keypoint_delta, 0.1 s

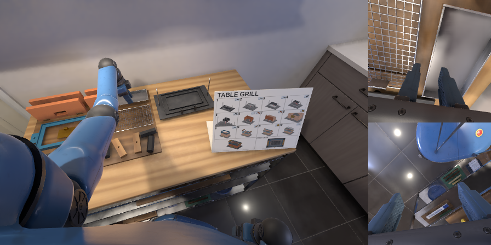R 242 749 16, 0 100 0, -97 0 23, 94. L -308 669 653, 18 98 5, -28 0 96, 33. Base. Camera 1595, 0 81 59, 100 0 0

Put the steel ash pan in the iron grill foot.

R500500500 L501503500499501500498501500 B500500500
